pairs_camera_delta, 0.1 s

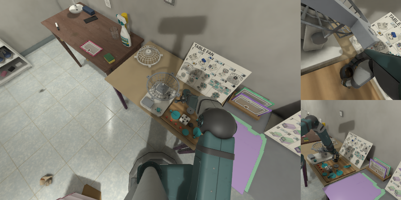R 257 -11 944, 1 42 91, 21 -89 41, 45, tips 15 17 124, 21 77 126, 4 77 125. Base. Head 90 65. Camera 884, 0 -42 -91

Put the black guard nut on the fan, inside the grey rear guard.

position x=+0 y=-1 z=-1 grip=-16 thumb thumb_x=+2 thumb_y=+20 thumb_z=-4 index index_x=+0 index_y=-14 index_z=-3 middle middle_x=+0 middle_y=-8 middle_z=-2 | base forward=+0 left=+0 turn_left=+0.0
